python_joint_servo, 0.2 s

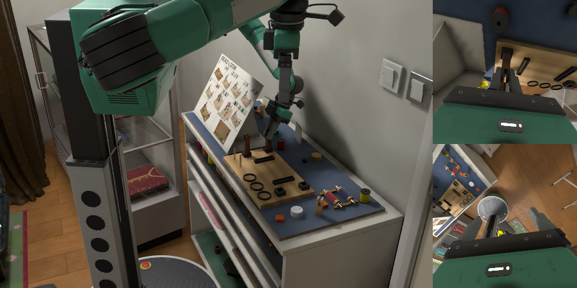R joints 132 61 -110 116 -65 97 -126, 467 -306 559, 0 0 -100, 0 -100 0, 110. L joints 73 59 -111 101 98 -65 65, 422 325 105, -36 -20 -91, 49 -87 -1, 17. Torso joints 797. Base. Camera 460 -1191 911, -14 86 -49, 99 14 -2
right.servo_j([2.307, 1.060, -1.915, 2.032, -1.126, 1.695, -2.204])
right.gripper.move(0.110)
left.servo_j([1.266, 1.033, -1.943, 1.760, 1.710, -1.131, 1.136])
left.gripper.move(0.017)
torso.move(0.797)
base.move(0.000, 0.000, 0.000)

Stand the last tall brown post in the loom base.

left.servo_j([1.267, 1.035, -1.944, 1.766, 1.702, -1.128, 1.142])
left.gripper.move(0.030)
